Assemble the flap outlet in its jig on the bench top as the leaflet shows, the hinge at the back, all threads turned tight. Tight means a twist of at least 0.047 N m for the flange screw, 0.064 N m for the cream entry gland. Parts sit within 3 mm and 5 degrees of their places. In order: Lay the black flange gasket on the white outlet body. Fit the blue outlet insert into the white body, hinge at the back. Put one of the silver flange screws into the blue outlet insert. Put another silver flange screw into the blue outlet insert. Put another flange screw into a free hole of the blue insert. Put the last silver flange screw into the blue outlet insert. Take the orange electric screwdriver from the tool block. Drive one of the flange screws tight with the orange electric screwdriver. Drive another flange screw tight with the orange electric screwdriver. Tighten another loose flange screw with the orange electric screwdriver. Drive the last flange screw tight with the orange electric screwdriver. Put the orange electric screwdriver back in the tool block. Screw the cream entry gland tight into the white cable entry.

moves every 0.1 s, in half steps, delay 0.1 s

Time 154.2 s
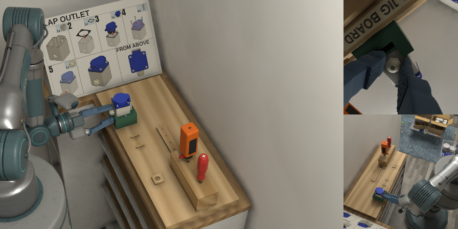C547 R470853579591500542474421556024e411761569

R503498493546502522500
R505496489587502541500
R504496488607502550500
R506498487611502552500
R506500487610500555500
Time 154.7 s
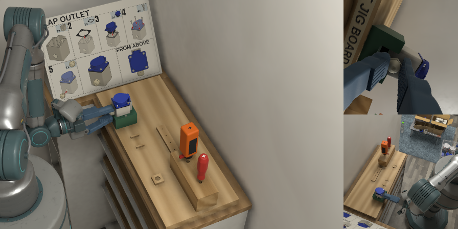C547 R471853577591499542495400509018e412761569

R504500488596500547510
R501496494522502512507
R496492501441502472500
R494490506396500451500
R494494509388500447500
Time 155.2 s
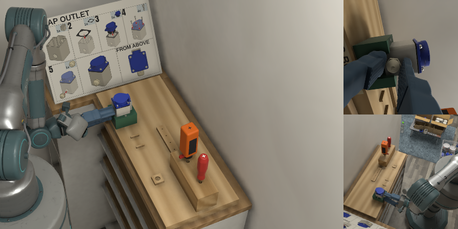C547 R471852576591500542514406469025e413761569

R494500509388500447500
R496504508396498451489
R498504504434498469500
R502502499482500490500
R504498492541500519500
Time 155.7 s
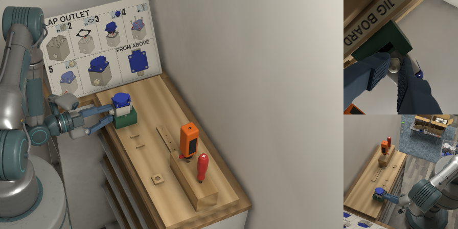C547 R470853578591500542475420554017e411761569

R505494489587500541500
R507494488609500553500
R507496488612502553500
R507500488612502553500
R505500489597502546508
